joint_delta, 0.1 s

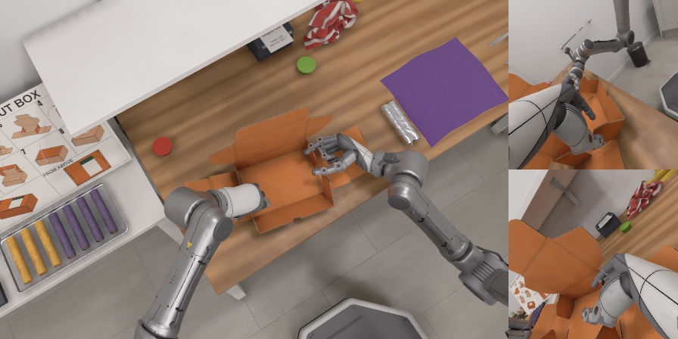R joints 8 13 -11 118 37 -52 75, 626 -107 82, 24 95 -20, 93 -29 -21, 27, tips 14 20 134, 16 81 135, 7 47 80, -11 44 71. L joints 53 46 -45 105 98 -70 -45, 597 92 88, 5 -11 -99, 19 98 -10, 18, tips 15 -27 134, 16 -75 135, 6 -47 80, -11 -43 71. Torso joints 718. Base. Camera 362 193 1136, 29 -14 -95, -53 -85 -3

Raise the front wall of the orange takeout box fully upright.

R500500501495503495505503t501500500i495505500m500500500r500500500 L501497500490504496488497t501496500i500503500m500500500r500500500 B500500500
